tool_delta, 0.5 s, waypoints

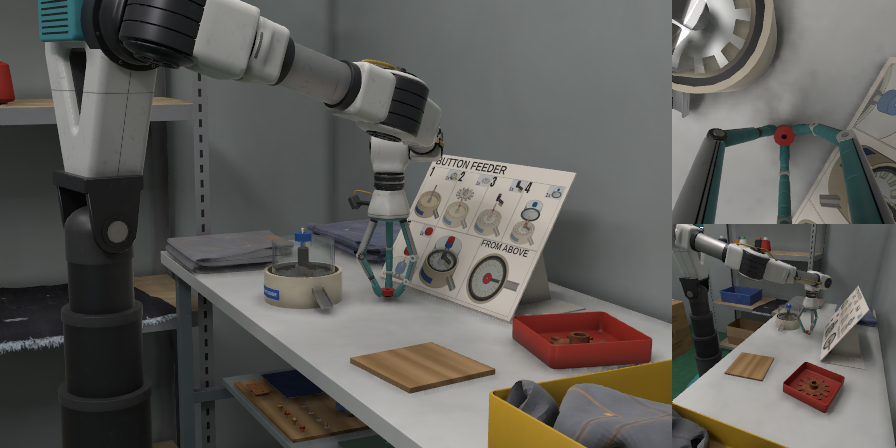R 103 447 1777, 0 100 0, 91 0 43, 24, tips 0 -19 199, 16 10 199, -15 10 199. Base. Camera 467, 0 17 98, 100 0 0

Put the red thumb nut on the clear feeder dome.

R510479365500500450485t500517494i477485490m522485490 B500500500
